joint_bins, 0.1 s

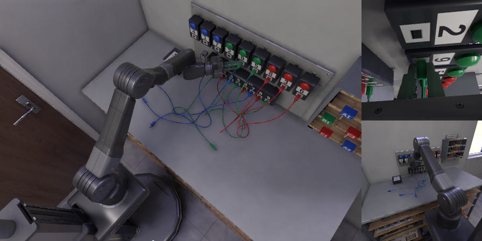R joints -7 62 52 71 -56 30, 856 -106 255, 71 -71 1, 0 1 100, 13. Torso joints 530. Base. Camera 230 -451 1145, 25 37 -90, 66 -74 -12

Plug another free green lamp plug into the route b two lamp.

128 128 128 128 128 128 69 128 128 128 128
